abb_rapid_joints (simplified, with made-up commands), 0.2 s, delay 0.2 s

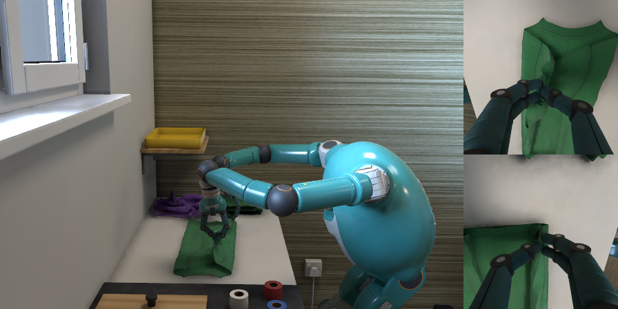R joints 95 55 -63 89 -85 98 56, 512 -167 43, -21 1 -98, -98 2 21, 0, tips 0 -6 144, 12 8 146, -12 7 146. L joints 101 53 -60 77 -89 103 46, 570 179 97, -13 -1 -99, 99 -2 -12, 0, tips 0 7 143, 12 -7 145, -12 -7 145. Torso joints 398. Base. Camera 557 1648 702, -2 -98 -21, -100 2 1
T_ROB_R: MoveAbsJ [95.3,55.1,-63.1,88.9,-85.5,98.3,56.1], v10, fine, tool0;
T_ROB_R: g_MoveTo 0.0;
T_ROB_R: Set_thumb [0.0,-5.9,143.7];
T_ROB_R: Set_index [11.5,8.0,145.8];
T_ROB_R: Set_middle [-11.5,7.3,145.7];
T_ROB_L: MoveAbsJ [101.0,52.6,-59.9,77.4,-88.7,102.7,46.1], v10, fine, tool0;
T_ROB_L: g_MoveTo 0.0;
T_ROB_L: Set_thumb [0.0,6.9,142.9];
T_ROB_L: Set_index [11.5,-6.7,144.8];
T_ROB_L: Set_middle [-11.5,-7.0,144.8];
Set_torso [398.4];
Set_base [0.0,0.0,0.0];

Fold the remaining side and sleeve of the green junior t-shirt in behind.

T_ROB_R: MoveAbsJ [96.0,52.6,-63.9,83.1,-84.3,100.3,53.1], v150, fine, tool0;
T_ROB_R: Set_thumb [0.0,3.0,139.6];
T_ROB_R: Set_index [11.5,0.1,142.7];
T_ROB_R: Set_middle [-11.5,0.1,142.4];
T_ROB_L: MoveAbsJ [102.0,47.7,-61.5,66.5,-90.2,102.3,40.0], v300, fine, tool0;
T_ROB_L: Set_thumb [0.0,0.0,139.7];
T_ROB_L: Set_index [11.5,-1.1,142.5];
T_ROB_L: Set_middle [-11.5,-1.6,142.4];
Set_base [0.2,0.1,0.0];
